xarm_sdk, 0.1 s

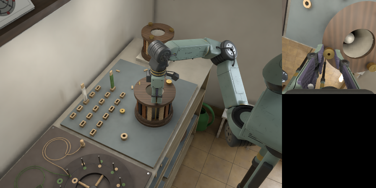R 599 85 1080, 0 0 -100, 52 -85 0, 25. Base. Camera 182 762 1916, 42 -56 -72, -80 -59 0
arm.set_servo_cartesian([599.0, 85.2, 1080.1, 179.8, 0.1, 31.6])
arm.set_gripper_position(177)
base.move(0.0, 0.0, 0.0)

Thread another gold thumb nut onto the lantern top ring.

arm.set_servo_cartesian([599.0, 85.2, 1070.1, 180.3, 0.2, 21.1])
arm.set_gripper_position(136)
base.move(-0.2, 0.0, 0.0)
